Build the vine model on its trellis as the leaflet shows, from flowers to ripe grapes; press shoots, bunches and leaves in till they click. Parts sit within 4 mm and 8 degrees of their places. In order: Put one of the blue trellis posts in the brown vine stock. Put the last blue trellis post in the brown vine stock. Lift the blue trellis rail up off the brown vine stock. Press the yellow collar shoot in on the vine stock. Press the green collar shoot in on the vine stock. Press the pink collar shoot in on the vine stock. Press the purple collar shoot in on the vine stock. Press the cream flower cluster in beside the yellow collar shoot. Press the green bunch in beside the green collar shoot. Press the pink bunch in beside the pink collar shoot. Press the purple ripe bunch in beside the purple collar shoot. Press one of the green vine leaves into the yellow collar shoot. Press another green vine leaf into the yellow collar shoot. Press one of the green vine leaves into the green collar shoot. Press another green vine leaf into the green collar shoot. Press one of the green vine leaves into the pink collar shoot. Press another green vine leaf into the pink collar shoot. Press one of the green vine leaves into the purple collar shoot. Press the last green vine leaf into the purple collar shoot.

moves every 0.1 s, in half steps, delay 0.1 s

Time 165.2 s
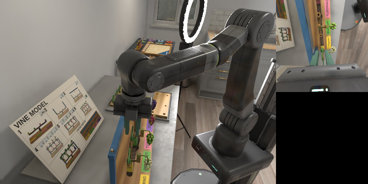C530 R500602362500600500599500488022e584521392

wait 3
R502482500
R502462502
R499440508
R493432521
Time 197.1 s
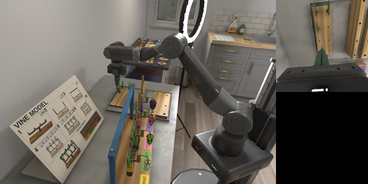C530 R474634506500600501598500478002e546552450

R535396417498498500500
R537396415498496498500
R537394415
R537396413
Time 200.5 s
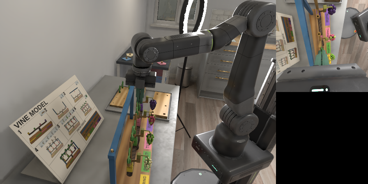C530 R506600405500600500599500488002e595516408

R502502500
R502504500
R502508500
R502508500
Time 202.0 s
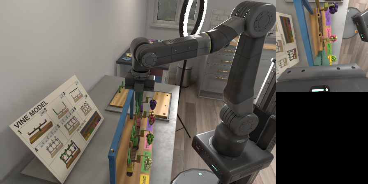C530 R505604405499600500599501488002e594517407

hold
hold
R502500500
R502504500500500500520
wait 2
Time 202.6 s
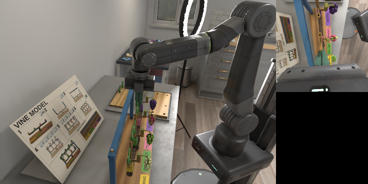C530 R505604405500600500599500488002e593517407

hold
hold
hold
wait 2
R502482500
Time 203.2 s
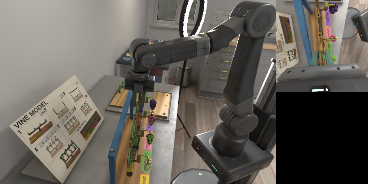C530 R505605405500600500599500488022e593517407

R500462502
R497438509
R494424523
R479436556
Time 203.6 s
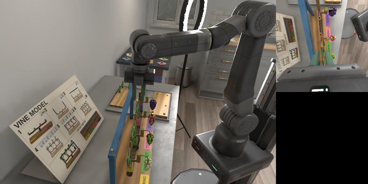C530 R504593407500600500599500488022e595516408

R466462591500502500500
R458486616
R460498628500502500500
R463508632500504500500
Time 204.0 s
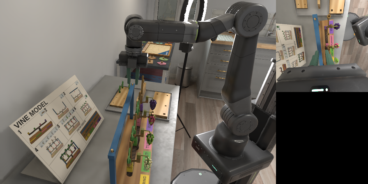C530 R496588430500600499599500487022e587518413

R469518633
R477528633
R483536632502502502500
R488544628502504502500
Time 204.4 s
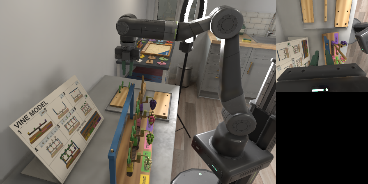C530 R491593455500600499599500485022e578522420

R494552625502504500500
R500560624
R503564621502502502500
R505564619502502502500
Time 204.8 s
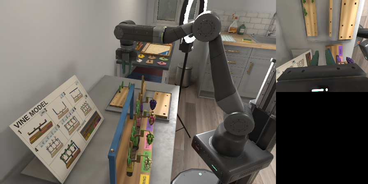C530 R490604482500600499598499483022e568528432

R507566618502504500500
R505566621
R505566619500502502500
R505564619500502502500
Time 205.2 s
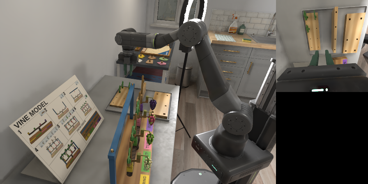C530 R490619507500600499598499481022e560538446

R505564619
R505566617502504500500
R504564611
R504564585
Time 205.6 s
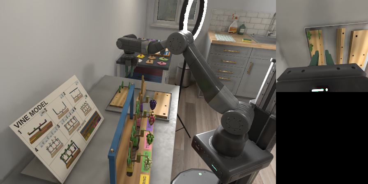C530 R491633533500600499598499478022e552553463

R503564556
R502550526
R501532508
R502514500
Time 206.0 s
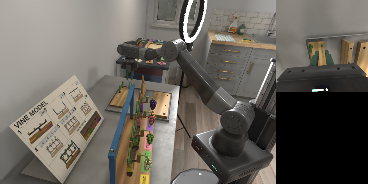C530 R491645543500600499598500478022e549566473

hold
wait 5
R502496498
hold
hold
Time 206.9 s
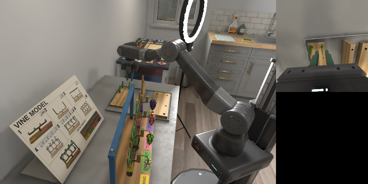C530 R491646544500600500598500478022e548566473

hold
R504510497
R504522497
R502534498500502500500
R502540498
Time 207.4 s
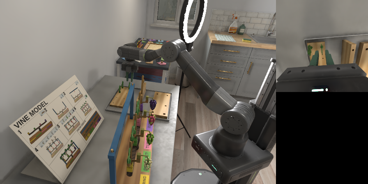C530 R492649543500600500598500478022e548567473

R502536498
R502522498
hold
hold
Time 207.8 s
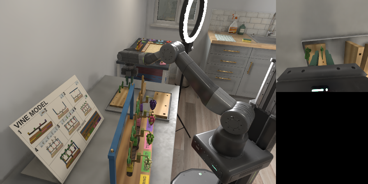C530 R492656543500600500597500477022e547569474

R502498500
R502500500500500502478
hold
R502498498500500500500
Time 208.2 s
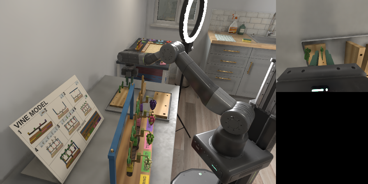C530 R492656543500600500597500477022e547569474

hold
hold
R502498500
hold
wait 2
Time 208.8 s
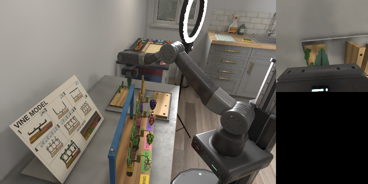C530 R492656543500600500597500478002e547569474

R502484498
R504468497
R505444493
R509424482
R518412450500498500500
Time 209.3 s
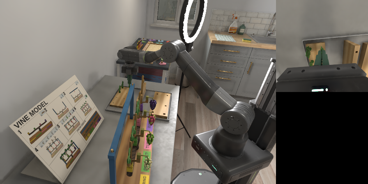C530 R492648542500600500597500477002e549564472

R531414418
R538418397500498500500
R543424390500496500500
R543428388
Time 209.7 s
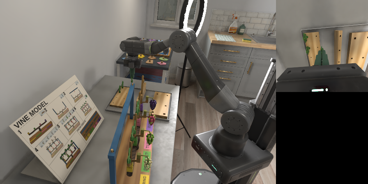C530 R498631525499600500598501479002e560542456

R543428388498498498500
R543428388498498498500
R543428388
R543428388500496500500
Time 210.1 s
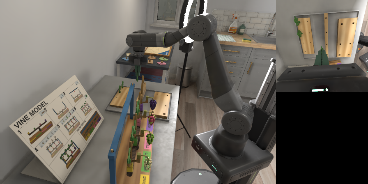C530 R507616501500600500598500481002e574527439

R540430386
R536432385498496498500
R533434381
R527438378
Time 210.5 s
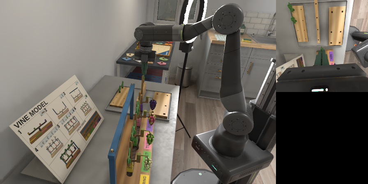C530 R514603480500600500599500483002e587520428

R522440375500498500500
R516444374500496500500
R511450370498496500500
R503456370498496500500
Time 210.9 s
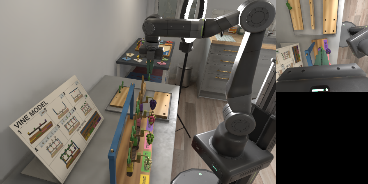C530 R519591454500600501599500485002e602515417

R497462371
R489474384498498498500
R481488406498498498500
R464512441
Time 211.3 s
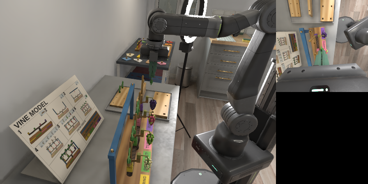C530 R519583428500600501599500487002e609514413

R453534471
R458536493
R474524500
R490510502
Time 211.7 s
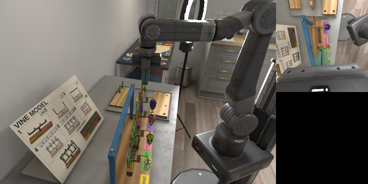C530 R510588420501600500599499488002e600515411

hold
hold
R494502501
R488504502
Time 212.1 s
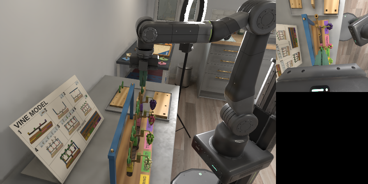C530 R509589421500600500599500488002e599515411

R490504500
R498504498
R502504500
R502504500
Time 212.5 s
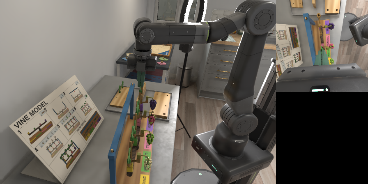C530 R507590421500600500599500488002e598516411

R502506500
R502508500
hold
hold
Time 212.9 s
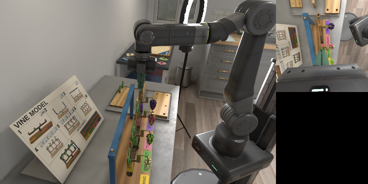C530 R507592421500600500599500488002e597516411

hold
R502508500
R502516500
hold
hold
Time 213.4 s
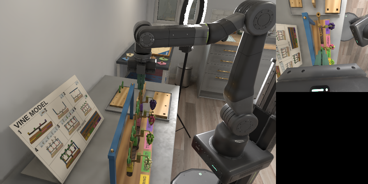C530 R507593421500600500599500488002e597516411

hold
R502502498
R502498498
hold
hold
R500500500
R500502500500500500520
hold
R502504498
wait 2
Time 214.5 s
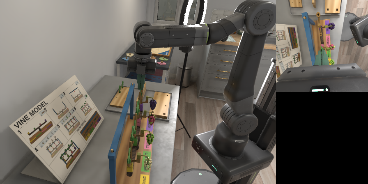C530 R507594421500600500599500488009e597516411

R500500500
hold
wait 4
R502500502
hold
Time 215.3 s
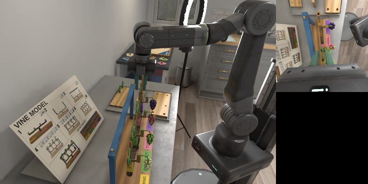C530 R507594421500600500599500488022e597516411

hold
hold
R502484500
R502464500
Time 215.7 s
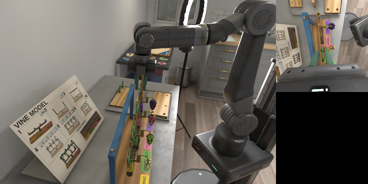C530 R507593421500600500599500488022e597516411

R501442504
R498432514
R490452538
R482486566
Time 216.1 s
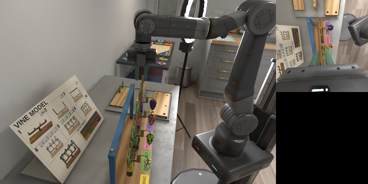C530 R506581425500600500599500488022e597516412

R473518594500502500500
R468534613500504500500
R467544619500504500500
R467550619
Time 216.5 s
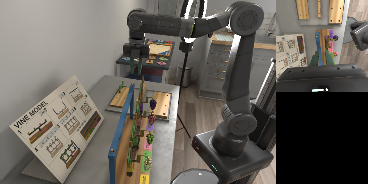C530 R500587447500600499599499485022e586519418

R466554617502504502500
R468558615
R468564613
R467568611502504500500
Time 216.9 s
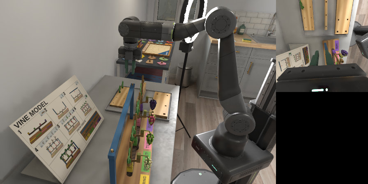C530 R492600472500600499599500484022e572525428

R469570608
R469570606500502502500
R469572606500502502500
R471574606502504502500
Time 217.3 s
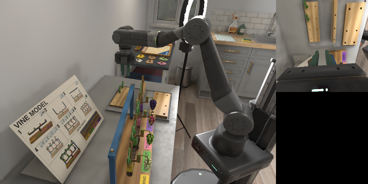C530 R486613492500600499598500482022e562533438

R471574606
R470572604502502502500
R470570604500504500500
R471570598
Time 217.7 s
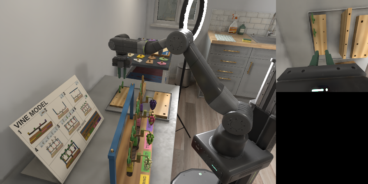C530 R480629515500600499598500479022e549549453

R478570575
R487566545
R495548521502500502500
R499532506
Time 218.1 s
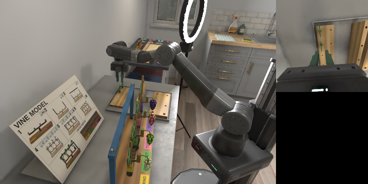C530 R475643529501600499598499478022e541568465

R500514500
hold
hold
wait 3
R504496497
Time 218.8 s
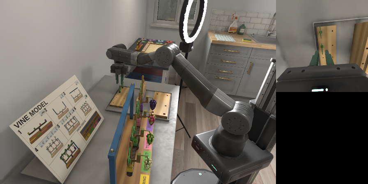C530 R475646530500600500598500478022e540570466

hold
hold
hold
R502508498
R502520498
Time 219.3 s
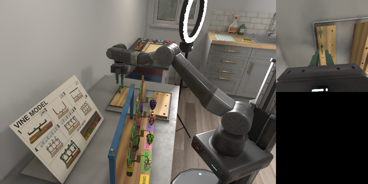C530 R475646530500600500598500478022e540570466

R502534500500502500500
R502540500
R502534500
R502522498
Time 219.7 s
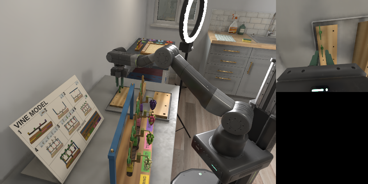C530 R475654530500600500597500477022e539572467

hold
hold
R504498499
R504498499500500500478
